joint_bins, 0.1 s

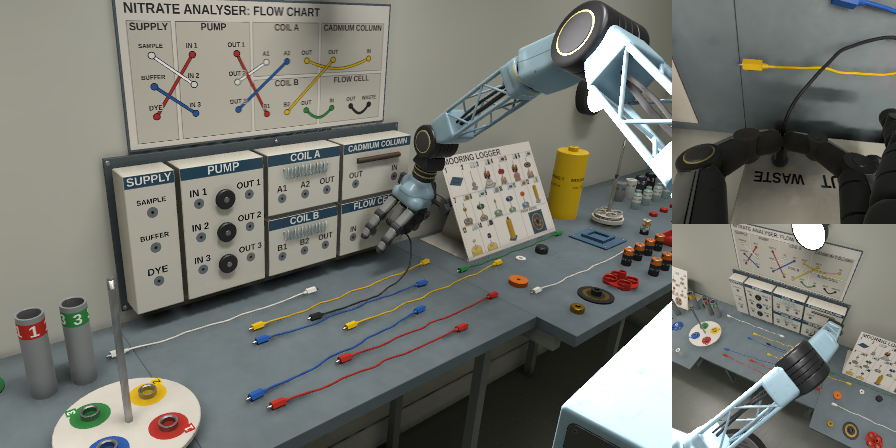R joints 41 62 25 71 -23 36 -102, 880 -386 92, 30 -1 -95, 4 100 0, 0, tips 0 -14 159, 30 111 167, 0 8 161, -30 111 167. Torso joints 522. Base. Camera 13 701 652, 67 -65 -37, -69 -73 3

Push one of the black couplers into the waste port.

129 126 128 131 128 126 128 0 128 129 127 128 127 129 128 127 128 128 128 128 128 128 128 128
